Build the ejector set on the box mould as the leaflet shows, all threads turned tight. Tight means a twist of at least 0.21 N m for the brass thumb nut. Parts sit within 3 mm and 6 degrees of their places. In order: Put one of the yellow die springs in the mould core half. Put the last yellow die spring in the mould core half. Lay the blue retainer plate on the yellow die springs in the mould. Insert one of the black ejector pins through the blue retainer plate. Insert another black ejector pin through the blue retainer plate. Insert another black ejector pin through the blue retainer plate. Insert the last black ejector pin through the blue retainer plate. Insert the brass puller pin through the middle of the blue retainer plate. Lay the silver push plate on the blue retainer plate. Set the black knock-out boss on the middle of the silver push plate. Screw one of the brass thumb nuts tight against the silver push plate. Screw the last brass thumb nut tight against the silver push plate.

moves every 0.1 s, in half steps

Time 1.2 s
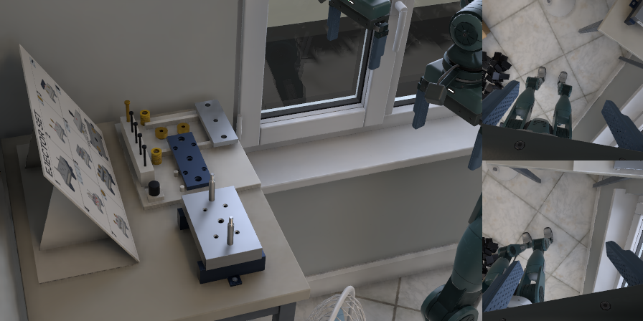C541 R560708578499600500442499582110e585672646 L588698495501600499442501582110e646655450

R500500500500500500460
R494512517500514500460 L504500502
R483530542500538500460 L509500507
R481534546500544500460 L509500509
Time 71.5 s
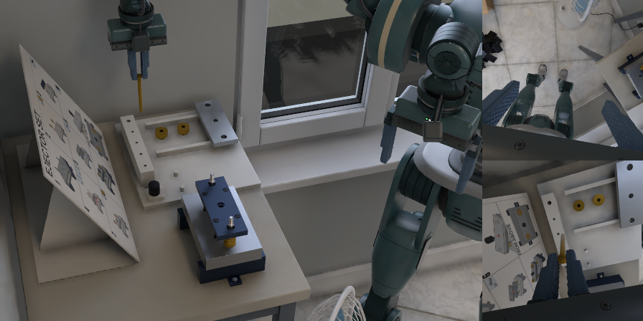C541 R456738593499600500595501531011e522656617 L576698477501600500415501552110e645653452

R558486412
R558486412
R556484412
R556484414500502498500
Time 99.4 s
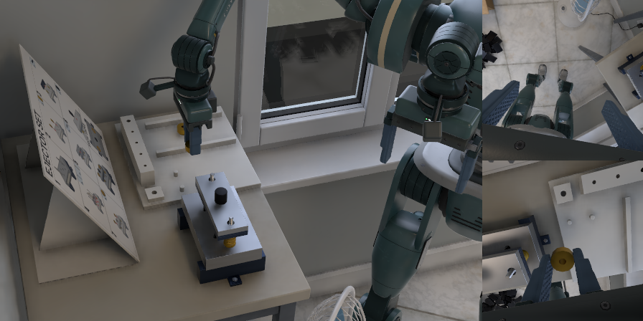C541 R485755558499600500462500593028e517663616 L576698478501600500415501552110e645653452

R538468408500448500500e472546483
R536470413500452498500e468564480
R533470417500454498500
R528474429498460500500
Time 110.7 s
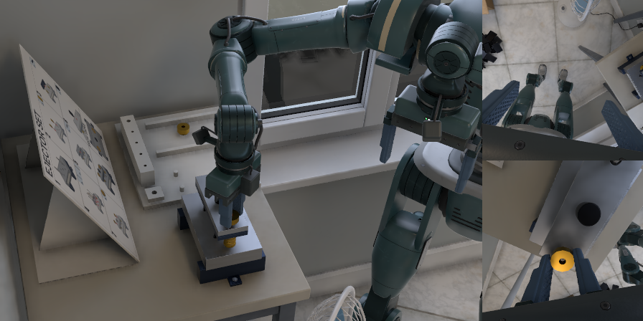C541 R504758512499600500562500578028e504710587 L576698478501600500415501552110e645654452

R502500496498612498500
R503500494500610500500
R501500494500610500500
R501500494498610500500
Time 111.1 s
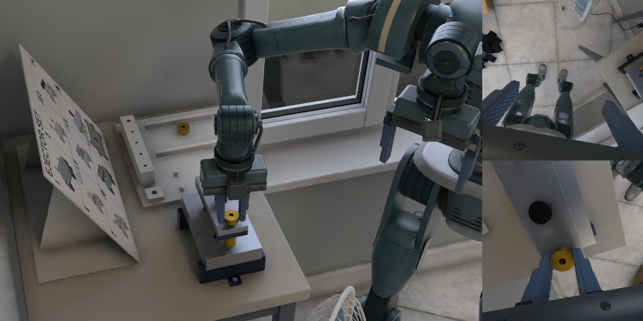C541 R504758512499600501600501507028e504712586 L576698478501600500415501552110e645654452

R501500494498612500500
R501500494498612500500
R499500494498610500500
R499500494498610500500
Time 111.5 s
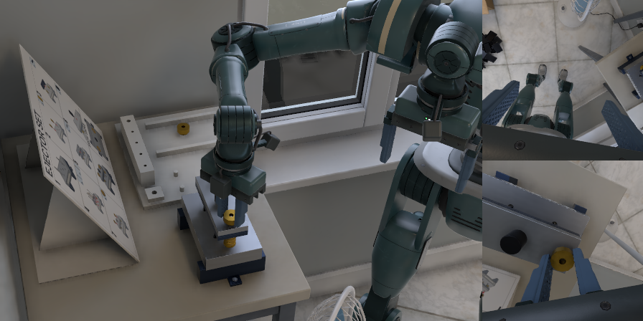C541 R503758512499600501573501431028e505714586 L576698478501600500415501552110e645654452

R498500496498612500500
R498500496498612500500
R498500496498610502500
R498500496498612502500
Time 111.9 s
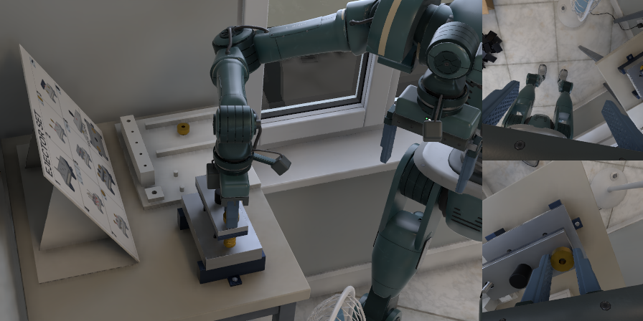C541 R503758512499600501499501400028e505715586 L576698478501600500415501552110e645654452

R498500496498612500500
R498498496498610500500
R498498498498612500500
R498498498498612500500
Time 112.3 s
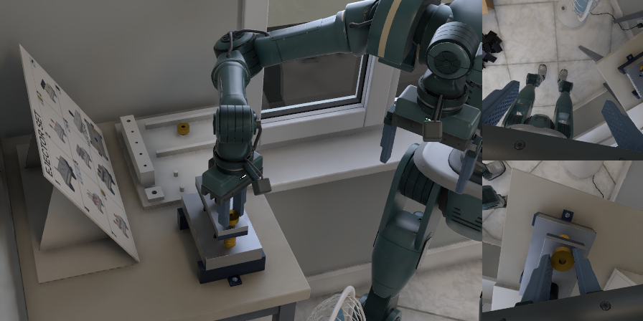C541 R504758513500600500425500433028e506718586 L576698478501600500415501552110e645654452

R498498498500604500500
R498498498500566500500
hold
hold
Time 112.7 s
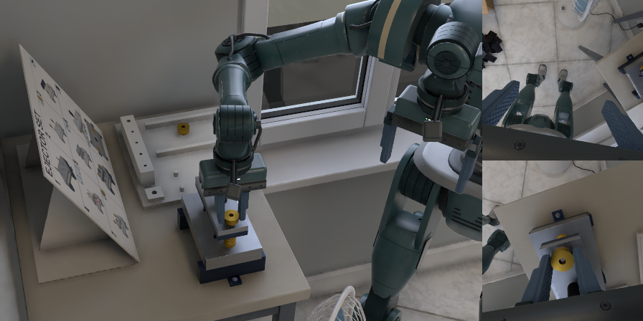C541 R504758513500600501403500477028e507719585 L576698478501600500415501552110e645654452

R498498498
R498498498498500502510
R498498498498500500509
R498500498500500500500
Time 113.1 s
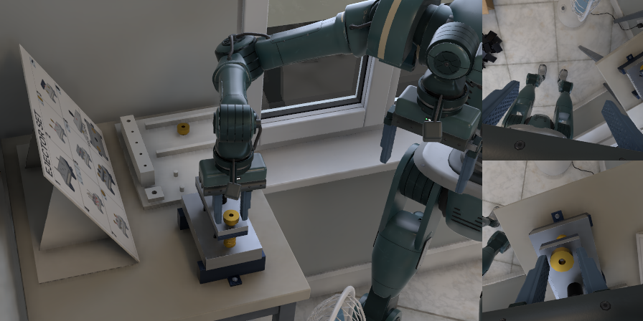C541 R503758512500600500403500478037e507719586 L576698477501600500415501552110e645654452

R500500500
R500500500500492500500
R500500500500454500500
R500500500500412500500
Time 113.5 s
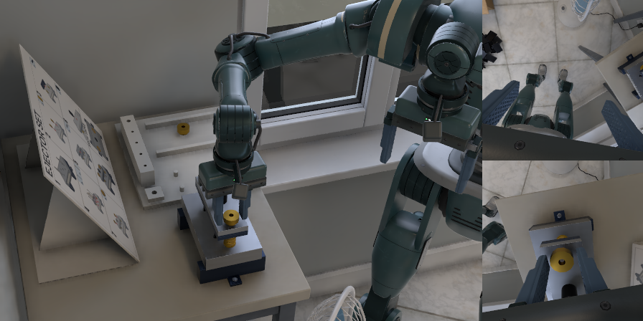C541 R503758512500600500410500456037e507719585 L576698477501600500415501552110e645654452

R498500500500394500500
R498500498500390502500
R500500498500390502500
R500500498500390500500
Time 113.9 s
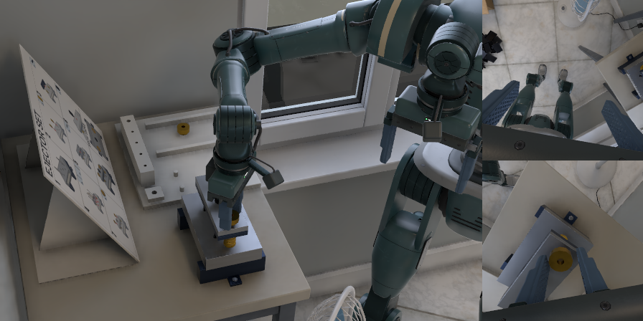C541 R503758512499600500471500404037e506716586 L576698477501600500415501552110e645654452

R500500498500390500500
R500500498500390500500
R502500500500390500500
R502500500500390500500
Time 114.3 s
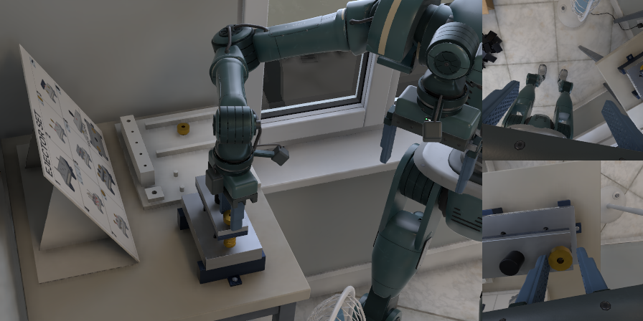C541 R503758512500600500550500414037e505714586 L576698477501600500415501552110e645654452

R502500498500390502500
R500500498500390500500
R500500500500390500500
R502500502500390500500
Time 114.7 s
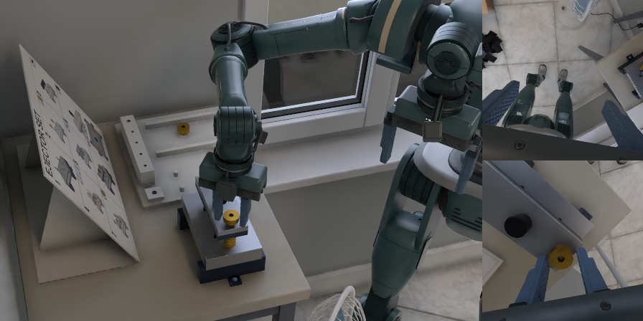C541 R504758512499600500598501478037e504712586 L576698477501600500415501552110e645654452

R504500502500388500500
R502498500498390500500
R500500500498390500500
R502500502500390500500
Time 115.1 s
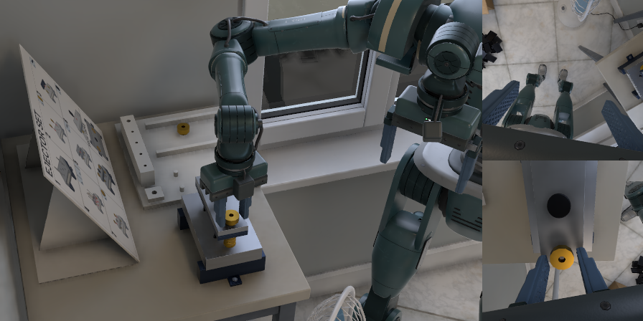C541 R504758512500600500582501557037e504711587 L576698477501600500415501552110e645654452

R502500502500390500500
R500500502500390500500
R500500502500390502500
R500500500500390502500
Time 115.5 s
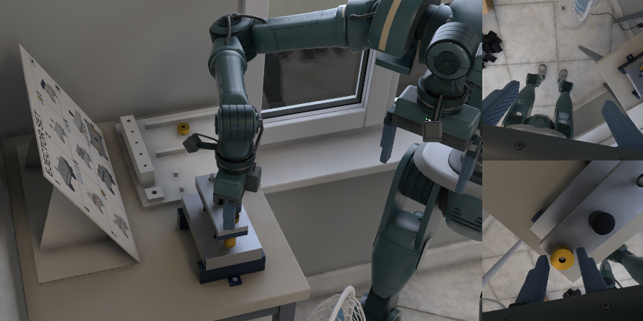C541 R504758512499600499514501599037e504709587 L576698477501600500415501552110e645654452

R500500500500388500500
R498500502500390500500
R498500502500390500500
R498500502500390500500
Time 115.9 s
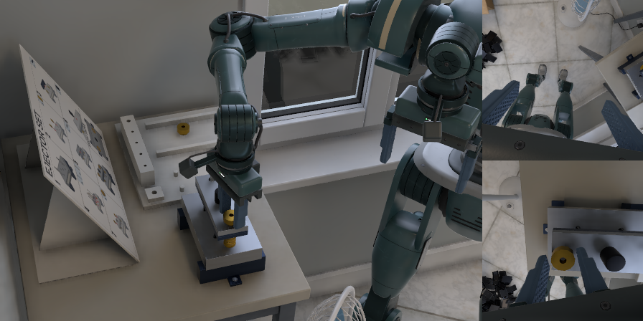C541 R504758512500600500437500578037e503708587 L576698478501600500415501552110e645654452

R498500502500390500500
R498500500500398502500
R500500500500436502500
R500500500500476500500
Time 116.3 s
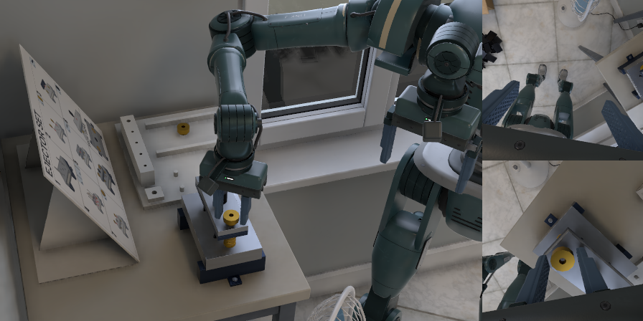C541 R504758512499600500404499529037e503707587 L576698477501600500415501552110e645654452

hold
R500500500500500500463
hold
hold
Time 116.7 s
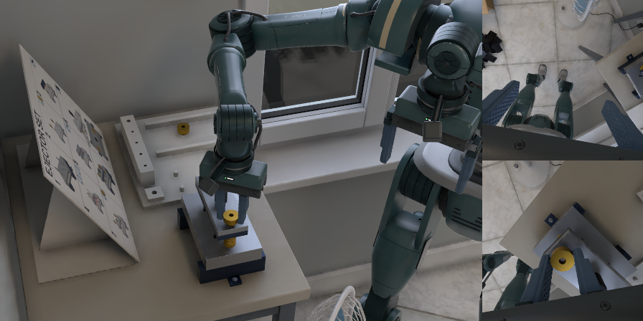C541 R504758512499600500404500529028e503707588 L576698477501600500415501552110e645654452

R500500500
R500500500500508500500
R500500500500546500500
R502500500500588500500
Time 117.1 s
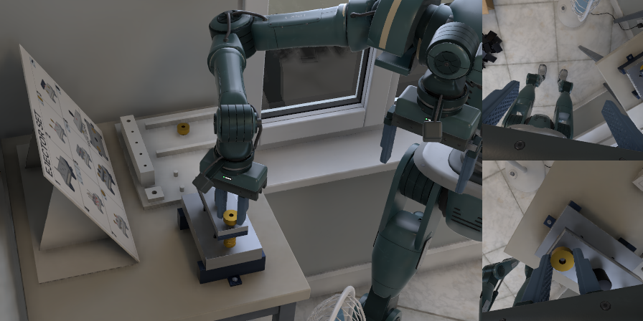C541 R504758512499600500413500550028e503707588 L576698477501600500415501552110e645654452

R502500498500606500500
R502500498500610498500
R502500498500610498500
R502500498500610498500
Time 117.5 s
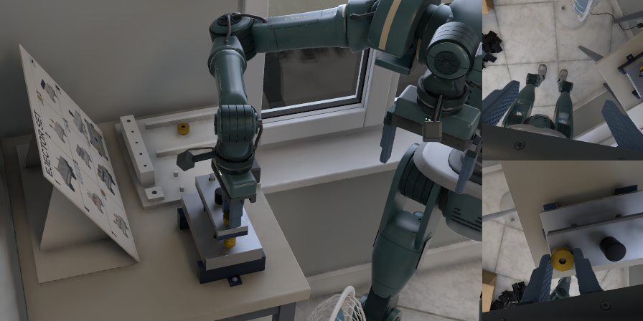C541 R504758512499600500477500597028e504709587 L576698478501600500415501552110e645654452

R502500498500610498500
R502500496500612498500
R502500496500610500500
R502500496498610500500
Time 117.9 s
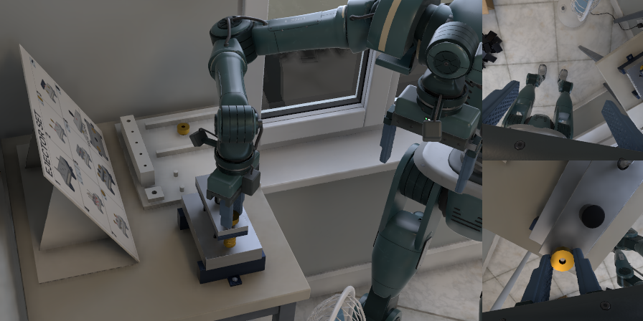C541 R504758512499600500556500583028e504710587 L576698478501600500415501552110e645654452

R502500496498610498500
R502500496498610498500
R503500494498610500500
R501500494498610500500
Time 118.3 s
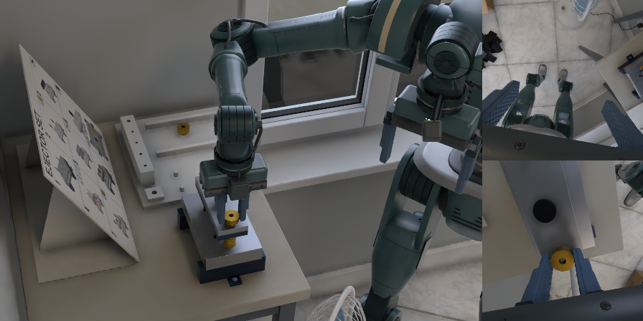C541 R504758512499600500599501515028e504712586 L576698478501600500415501552110e645654452

R501500494498610500500
R501500494498610500500e500502498
R501500494498610500500
R499500494498610500500
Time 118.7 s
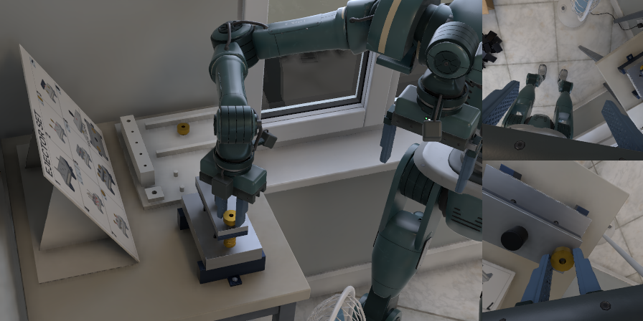C541 R503758512499600500578501438028e504712586 L576698478501600500415501552110e645654452

R498500496498612500500
R498500496498610500500
R498500496498610500500
R498500496498612500500
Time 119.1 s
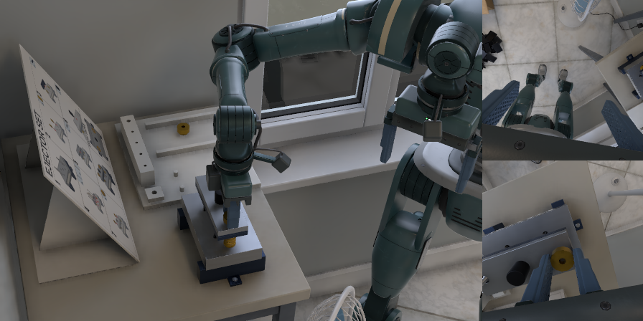C541 R503758512499600501508501400028e505714586 L576698478501600500415501552110e645654452

R498500496498612500500
R498500496498610500500
R498500496498610500500
R498500498498610500500
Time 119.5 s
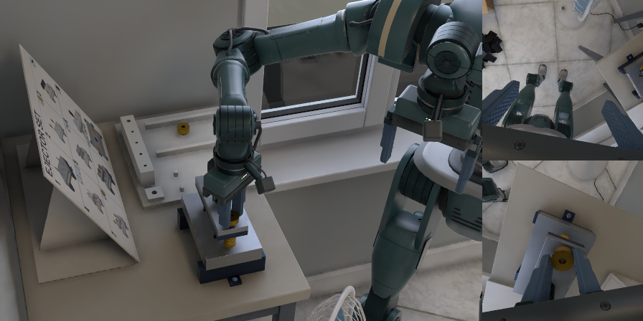C541 R503758513500600500432500427028e506716586 L576698478501600500415501552110e645654452

R498500498498610500500
R498500498500602500500
R498500498500564500500
R498500498500524500500
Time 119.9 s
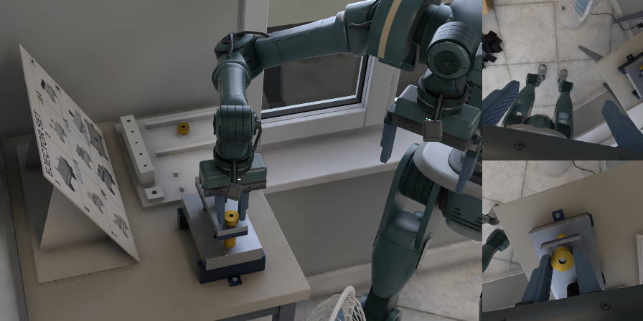C541 R504758513500600500403500477028e507718586 L576698478501600500415501552110e645654452

hold
hold
R498500498500500500510
R498500498500500500509
hold
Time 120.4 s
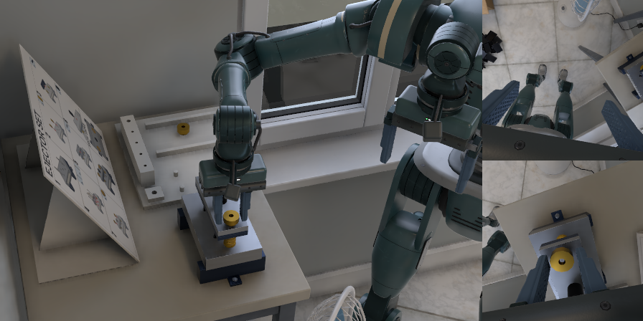C541 R503758512500600500402500478037e507719585 L576698477501600500415501552110e645654452

hold
R500500500500492500500
R500500500500454500500
R500500500500414500500
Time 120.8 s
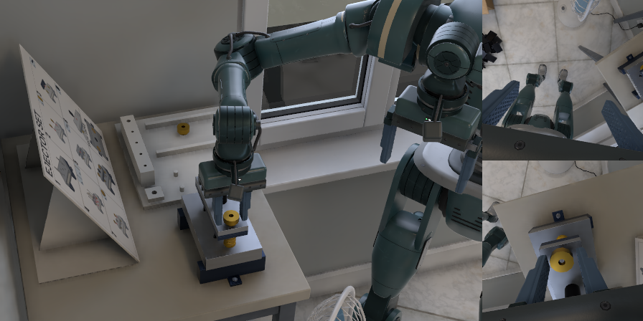C541 R503758512500600500407500464037e506718585 L576698477501600500415501552110e645654452

R500500498500394500500
R498500498498390502500
R498500498498390502500
R500500500500390500500
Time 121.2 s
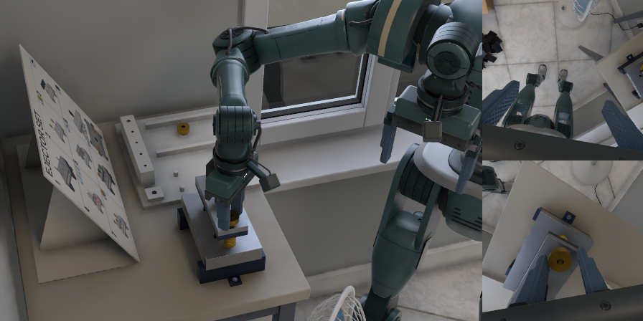C541 R503758512499600500461499408037e506716586 L576698477501600500415501552110e645654452

R500498498500390500500
R500500498500390500500
R500500498500390502500
R502500500500390502500
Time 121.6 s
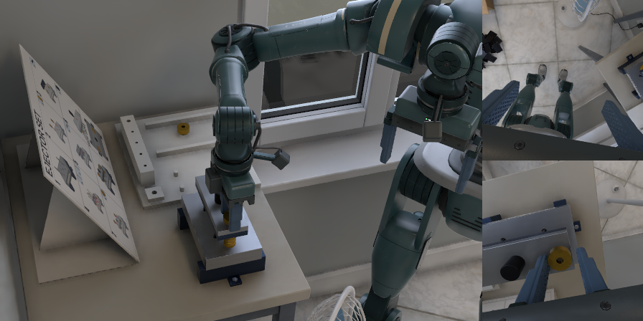C541 R503758511499600500540500409037e505714586 L576698477501600500415501552110e645654452

R502500500500388500500
R502500500500388500500
R502500500500390500500
R502500500500390500500
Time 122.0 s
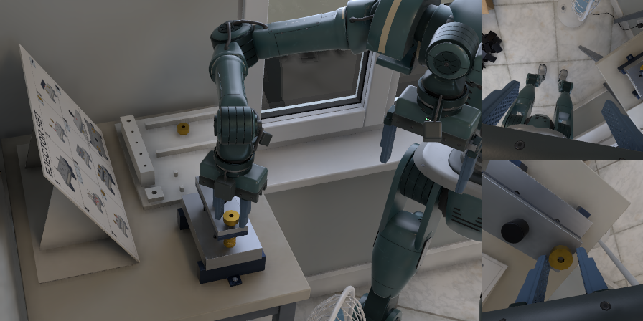C541 R504758512499600500595501468037e504712586 L576698477501600500415501552110e645654452

R502500500500390500500
R500500500500390500500
R502500502500390500500
R502500502500390500500
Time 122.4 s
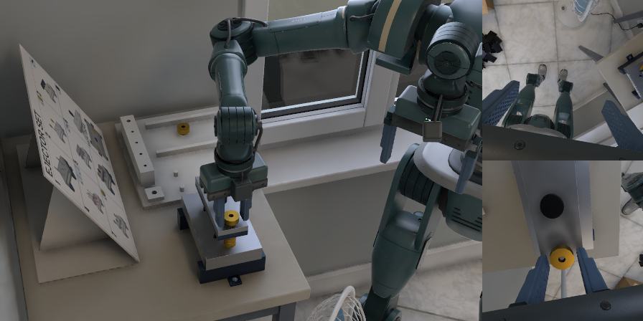C541 R504758512500600500588500548037e504710586 L576698477501600500415501552110e645654452

R502500502500390500500
R500500502500390500500
R500500502498390500500
R500500502498390500500
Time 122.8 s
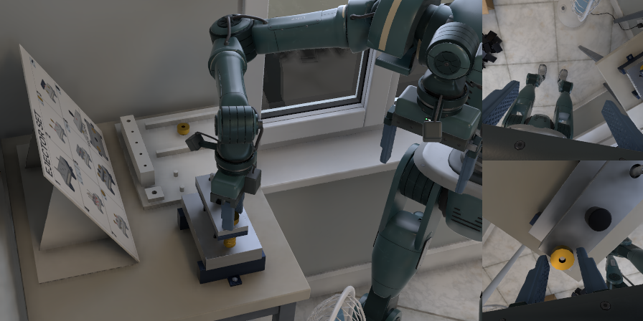C541 R504758512500600500525500597037e504709587 L576698477501600500415501552110e645654452

R498500502500390500500
R498500500500390502500
R498500500500390502500
R500500502500390500500
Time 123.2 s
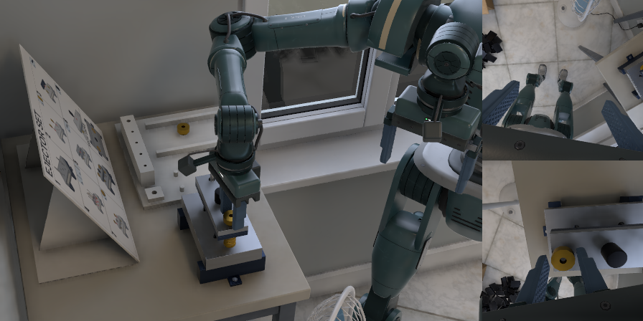C541 R504758512499600500446500584037e503708587 L576698477501600500415501552110e645654452

R498500502500390500500
R498500500500398500500
R498500500500436500500
R500500500500476500500
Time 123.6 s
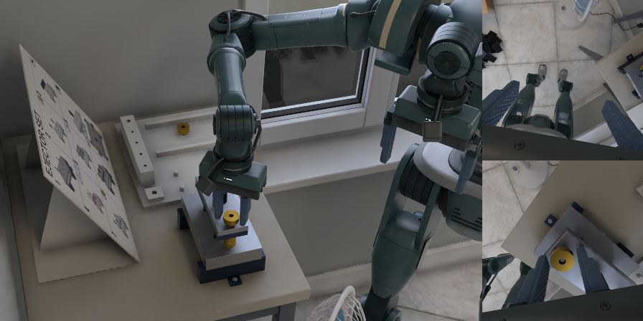C541 R504758512500600500405500531037e503707587 L576698477501600500415501552110e645654452

hold
R500500500500500500463
R500500500
hold
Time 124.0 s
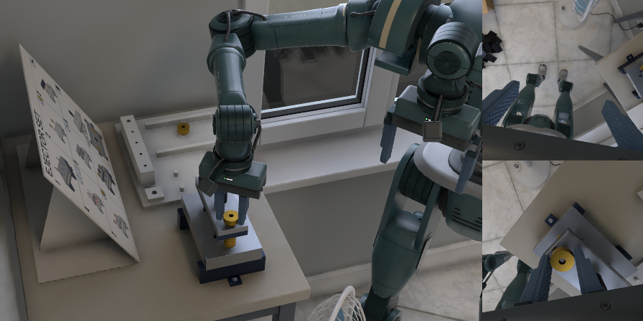C541 R504758512500600500404500529028e503707587 L576698477501600500415501552110e645654452

hold
R500500500500508500500
R500500500500546500500
R502500500502586500500
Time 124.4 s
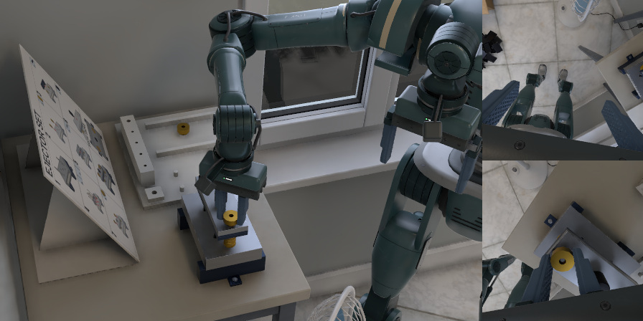C541 R504758512500600500410500543028e503707588 L576698477501600500415501552110e645654452

R502500500502606500500
R502500500500610500500
R502500498500610500500
R504500498500610500500
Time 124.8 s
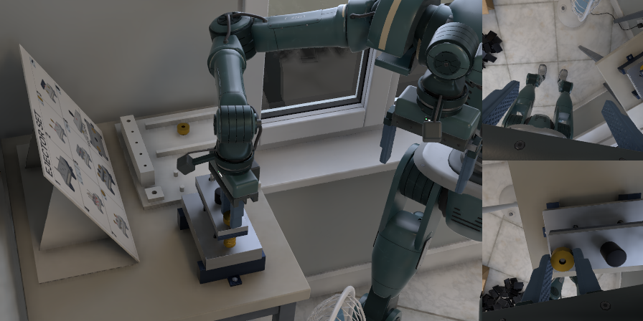C541 R504758512499600500468500595028e503708587 L576698477501600500415501552110e645654452

R504500498500610500500
R504500496500608498500
R504500496500610498500
R502500496500610498500
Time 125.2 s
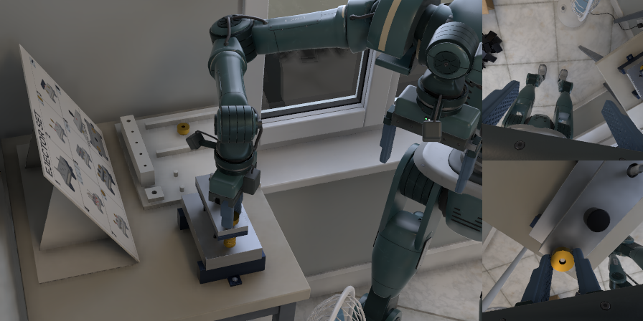C541 R504758512499600500547501588028e504710587 L576698478501600500415501552110e645654452

R502500496500610498500
R503500494500610498500
R503500494500610498500
R503500494498610498500
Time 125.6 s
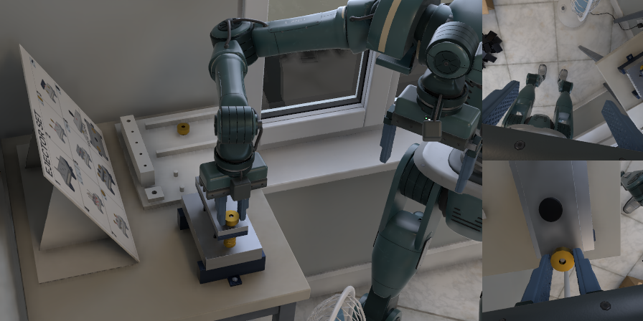C541 R504758512499600500597501525028e504711586 L576698478501600500415501552110e645654452

R501500494498610500500
R501500494498610500500
R501500494498610500500
R499500494498610500500
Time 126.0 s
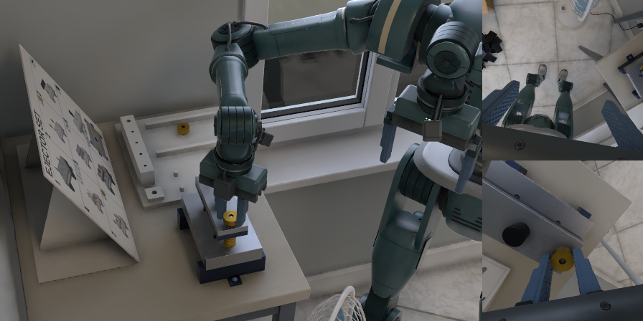C541 R504758512499600501584501446028e505713586 L576698478501600500415501552110e645654452

R499500494498610500500
R499500494498610500500
R498500496498612500500
R498500496498610500500
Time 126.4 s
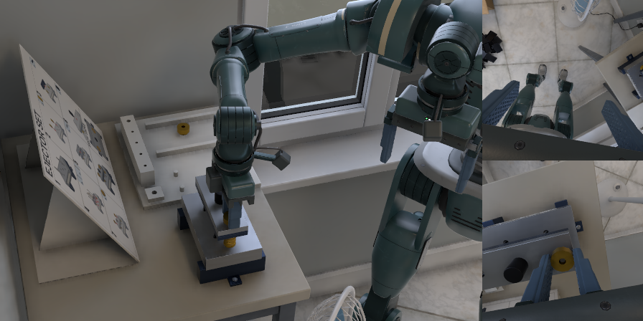C541 R504758512499600501518501402028e505715586 L576698478501600500415501552110e645654452

R498500496498610500500
R498500496498610500500
R498500496498610500500
R498500498498610500500
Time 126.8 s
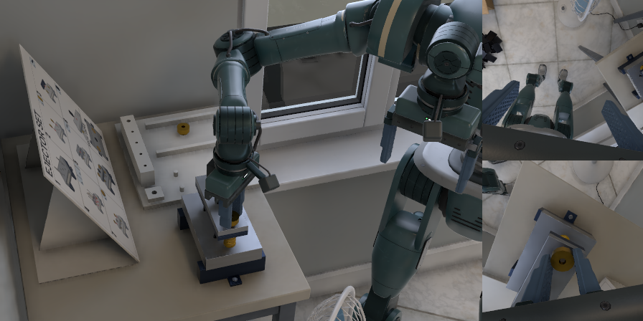C541 R504759513500600501441500420028e506717586 L576698478501600500415501552110e645654452

R498500498498610500500
R498500498500604500500
R498500498500566500500
hold
